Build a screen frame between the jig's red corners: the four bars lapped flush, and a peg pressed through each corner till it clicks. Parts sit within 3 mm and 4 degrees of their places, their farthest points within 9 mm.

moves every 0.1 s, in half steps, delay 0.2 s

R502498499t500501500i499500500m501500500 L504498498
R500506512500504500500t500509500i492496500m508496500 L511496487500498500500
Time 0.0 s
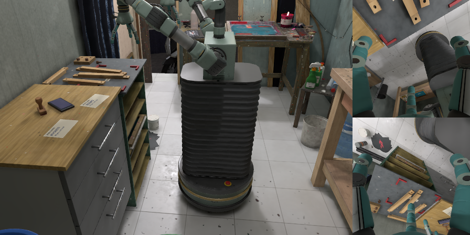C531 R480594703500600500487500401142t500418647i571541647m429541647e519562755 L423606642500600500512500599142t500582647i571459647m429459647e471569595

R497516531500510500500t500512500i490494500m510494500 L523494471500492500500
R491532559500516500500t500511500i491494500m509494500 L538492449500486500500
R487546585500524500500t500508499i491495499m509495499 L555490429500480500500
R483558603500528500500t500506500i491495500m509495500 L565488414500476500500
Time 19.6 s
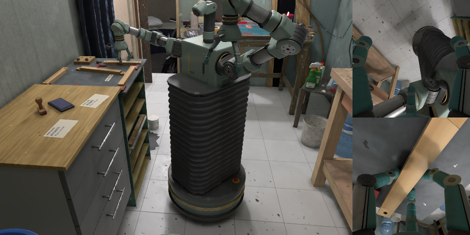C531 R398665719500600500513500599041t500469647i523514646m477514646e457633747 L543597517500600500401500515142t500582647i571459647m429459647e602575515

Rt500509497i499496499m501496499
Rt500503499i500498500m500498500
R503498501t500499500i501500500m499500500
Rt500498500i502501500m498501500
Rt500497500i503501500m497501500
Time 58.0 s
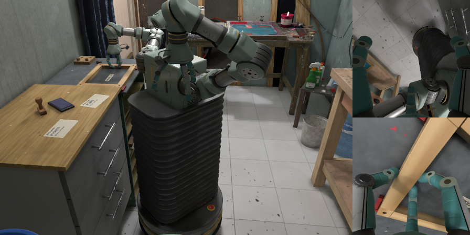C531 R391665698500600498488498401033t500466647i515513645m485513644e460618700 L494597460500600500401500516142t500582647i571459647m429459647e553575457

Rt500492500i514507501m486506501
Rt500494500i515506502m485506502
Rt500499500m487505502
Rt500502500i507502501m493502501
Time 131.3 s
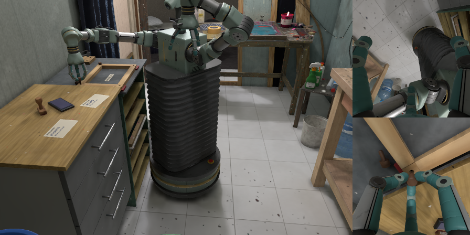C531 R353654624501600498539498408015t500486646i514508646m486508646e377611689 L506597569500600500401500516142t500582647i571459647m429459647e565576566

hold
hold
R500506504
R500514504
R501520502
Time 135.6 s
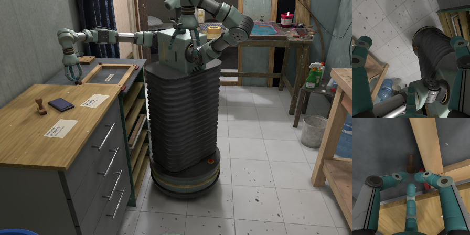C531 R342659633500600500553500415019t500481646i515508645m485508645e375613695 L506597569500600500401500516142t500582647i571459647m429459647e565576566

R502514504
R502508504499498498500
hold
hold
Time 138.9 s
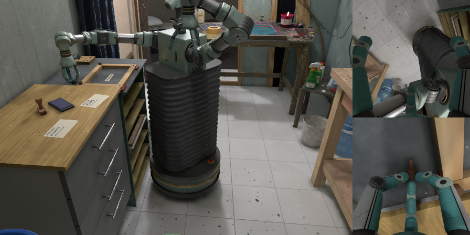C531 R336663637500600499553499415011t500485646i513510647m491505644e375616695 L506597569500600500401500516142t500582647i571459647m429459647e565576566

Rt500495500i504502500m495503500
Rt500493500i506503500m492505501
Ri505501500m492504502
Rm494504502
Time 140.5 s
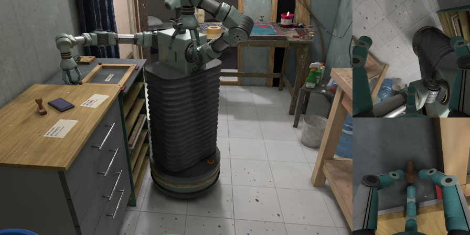C531 R336665637500600499557500418030t500477646i520512647m480511647e374617696 L506597569500600500401500516142t500582647i571459647m429459647e565576566

Rt500501500i498499499m501499499
Rt500504498i494496497m504498497
Rt500506496i492494495m506496496
hold
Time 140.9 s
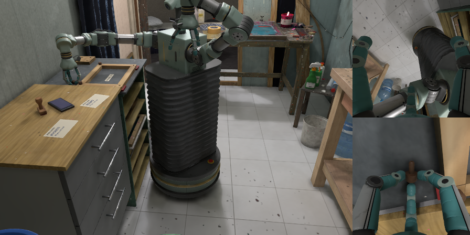C531 R336665637500600499557500418021t500480647i517511647m486508647e374617696 L506597569500600500401500516142t500582647i571459647m429459647e565576566

Rt500506497i493493496m505497498
Rt500506498i495492497
hold
hold
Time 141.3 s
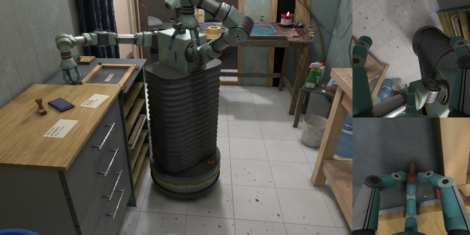C531 R336665637500600499557500418015t500481645i514511646m491505643e374617696 L505597569500600500401500516142t500582647i571459647m429459647e565576566

R501480506500492500500
R501464511500480500500
R501462518500456500500
R501474527500434500500
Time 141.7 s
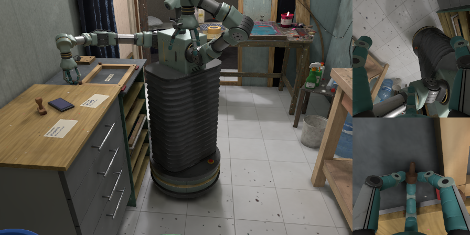C531 R336665637500600499558500418014t500481646i515511646m493504642e374617696 L505597569500600500401500516142t500582647i571459647m429459647e565576566

R499488532500418500500
R498494533500410500500i495491497
R498498533500408500500
R498498533500408500500
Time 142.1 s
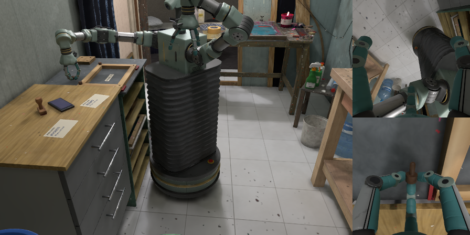C531 R336660640500600499582500443014t500481646i515511646m493504642e374613699 L506597569500600500401500516142t500582647i571459647m429459647e565576566

R498498533500410500500
R498496533500410500500
R500498534500410500500
R500498534500408500500
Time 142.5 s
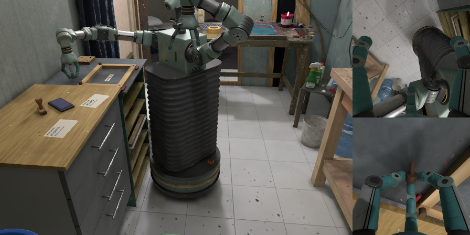C531 R335660646500600500600500495014t500481646i515510646m493504642e373611705 L505597569500600500401500516142t500582647i571459647m429459647e565576566

R498498533500408500500
R498496533500408500500
R498498533500408500500
R499498532500408500500i496491497
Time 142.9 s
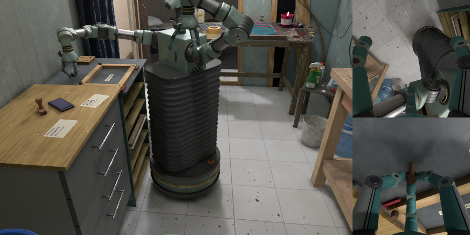C531 R335660651500600500588500548014t500481646i515510646m493504642e373609710 L505597569500600500401500516142t500582647i571459647m429459647e565576566

R499498532498410501500
R499498532500410500500
R498498533500408500500
R498496533500408500500
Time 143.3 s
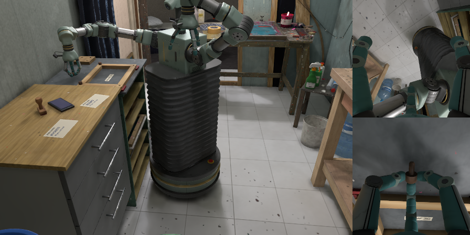C531 R334660657500600500549500587014t500481646i516510647m493504642e373607715 L505597569500600500401500516142t500582647i571459647m429459647e565576566

R499496532500408500500
R499498532500410500500
R499498532500410500500
R498498533500410500500
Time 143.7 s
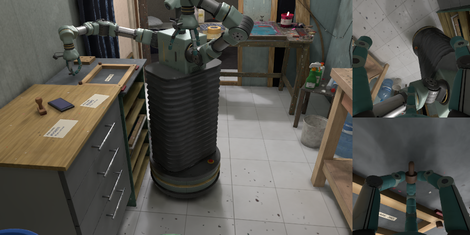C531 R333660662500600500496500600014t500481646i516509647m493504642e374606720 L505597569500600500401500516142t500582647i571459647m429459647e565576566

R498500533500410500500
R498504530500414500500
R501514522500432500500
R501524518500454500500
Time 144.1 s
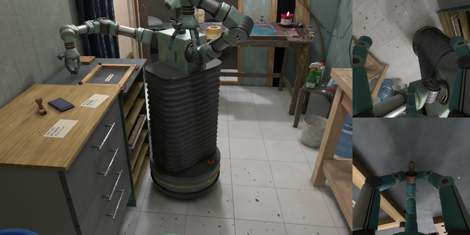C531 R333660668500600500444500583014t500481646i516509647m493504642e374604725 L505597569500600500401500516142t500582647i571459647m429459647e565576566

R500526509
R503520505
R503510501500498500500
hold
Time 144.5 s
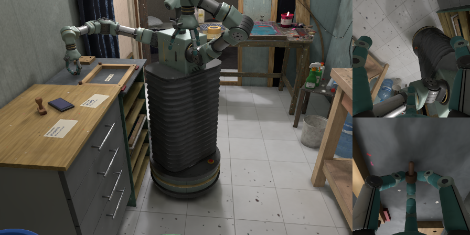C531 R332664671500600500420500561014t500481646i516509647m493504642e374606728 L505597569500600500401500516142t500582647i571459647m429459647e565576566

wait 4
R503498501
hold
hold
R503498501
Rt500505498i496494497
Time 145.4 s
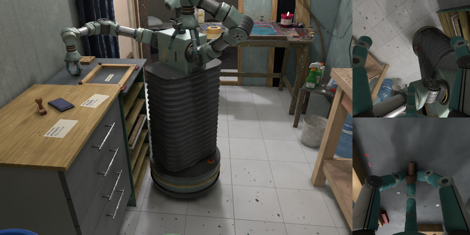C531 R333666671500600500420500560014t500481646i516509647m493504642e374607728 L505597569500600500401500516142t500582647i571459647m429459647e565576566

Rt500502499i499498499
Rt500499500i501500500m499500500
Rt500498500i502501500m498501500
Rt500497500i503501500m496502500
Rt500496500i503502500
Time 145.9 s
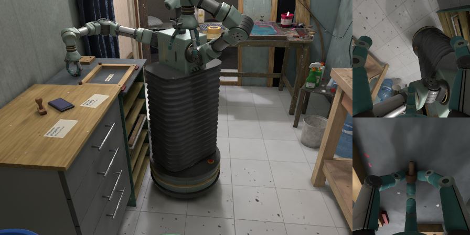C531 R333666671500600500420500560016t500480646i517510647m492504642e374607728 L505597569500600500401500516142t500582647i571459647m429459647e565576566

Rt500497500
Rt500499500i502501500m496502501
R503494501498500501500t500498500i503502500m493504502
R503474501496504500500m492505503
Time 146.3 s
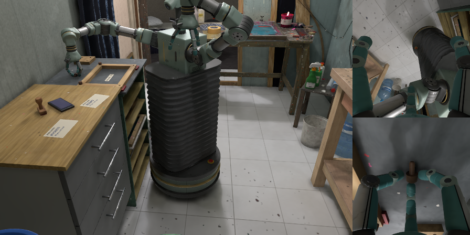C531 R333666671500600500420500560024t500476646i520512647m489506642e374607728 L505597569500600500401500516142t500582647i571459647m429459647e565576566

R501452502489510501500i502501500m492505503
R502442504478522501500m494504502
R503446505467534502500
R503462505457542501500
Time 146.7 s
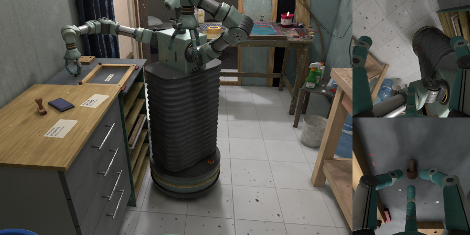C531 R332661671500600496422502563033t500474646i522513647m480511645e374605729 L505597569500600500401500516142t500582647i571459647m429459647e565576566

R503474505453544498500m499501501
R503488505453544494500
R502494504452542492500
R502498504452542487500
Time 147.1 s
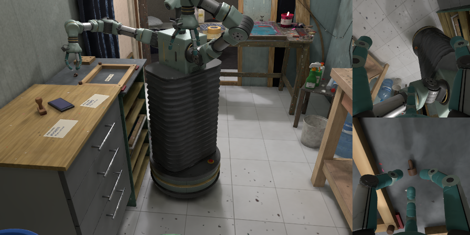C531 R333655671496596472440520577036t500474646i523513647m478513646e376608741 L506597569500600500401500516142t500582647i571459647m429459647e565576566

R502498504451540486500
R502498504451538481500
R502500504451536481500
R502502504449536478500
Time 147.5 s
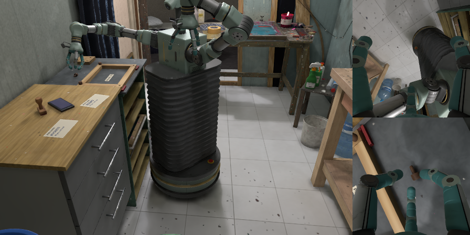C531 R333654670493585447462547580036t500474646i523513647m477513647e379617754 L505597569500600500401500516142t500582647i571459647m429459647e565576566

R504502503450534475500
R504504503451530472500
R503506501452526474500
R501510502461522478500
